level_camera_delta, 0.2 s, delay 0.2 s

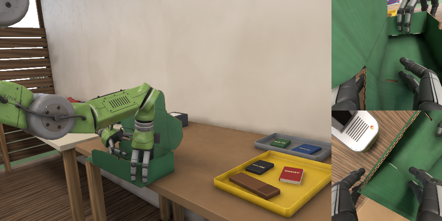R -102 360 826, -13 98 15, 12 -13 98, 99, tips 18 -57 147, 18 58 147, -18 59 147, -18 -58 147. L -170 369 1023, 75 49 -45, -60 20 -78, 56, tips 18 36 147, 18 -36 147, -18 -36 147, -18 37 146. Base. Camera 406, -1 20 98, 100 7 0

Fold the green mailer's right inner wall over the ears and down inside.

R507503477503469495501t500499499i500500500m500493500r500500500 L498512498503501500485t500500500i500504500m500500500r500501501 B500500500
